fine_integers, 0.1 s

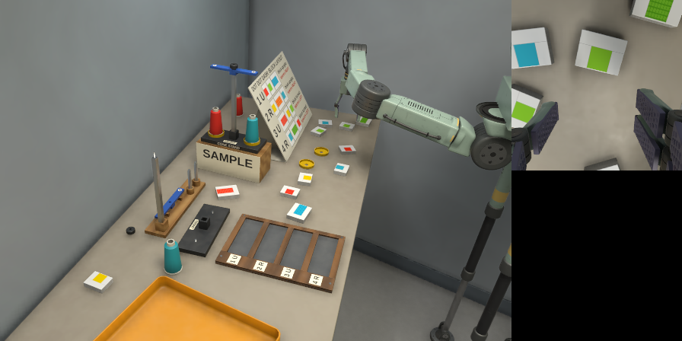R 650 -393 84, -1 0 -100, -100 -5 1, 72. Base. Camera 595 1288 859, 20 -82 -54, -97 -26 3
64960,-39281,8365,22791,-21604,-134,7189,0,0,0

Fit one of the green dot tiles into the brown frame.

64634,-43261,6881,20651,-23743,-16,7191,-2,0,0
